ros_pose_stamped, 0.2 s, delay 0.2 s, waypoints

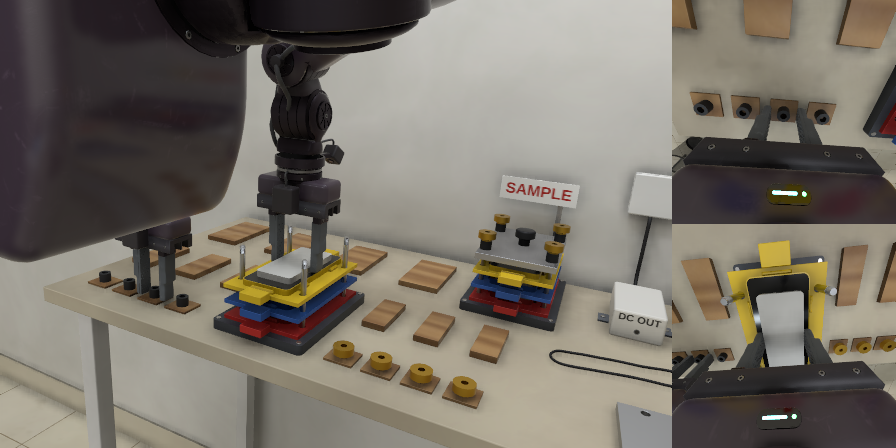R 429 4 89, 1 0 -100, 0 -100 0, 55. L 352 208 18, 0 0 -100, 1 -100 0, 36. Base. Camera -201 -371 354, 86 43 -28, 46 -89 6
right_pose: {position: {x: 0.4287, y: 0.0039, z: 0.0886}, orientation: {x: 1.000, y: 0.002, z: 0.003, w: 0.002}}
right_gripper: {position: 0.0551}
left_pose: {position: {x: 0.3516, y: 0.2083, z: 0.0179}, orientation: {x: 1.000, y: 0.003, z: 0.000, w: 0.000}}
left_gripper: {position: 0.0360}
base: {forward: 0.0000, left: 0.0000, turn_left: 0.000}

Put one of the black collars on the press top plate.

right_pose: {position: {x: 0.4288, y: 0.0035, z: 0.0887}, orientation: {x: 1.000, y: -0.003, z: 0.000, w: -0.001}}
right_gripper: {position: 0.0671}
left_pose: {position: {x: 0.3514, y: 0.2083, z: 0.0178}, orientation: {x: 1.000, y: 0.005, z: 0.000, w: 0.000}}
left_gripper: {position: 0.0010}
base: {forward: 0.0002, left: 0.0000, turn_left: 0.000}
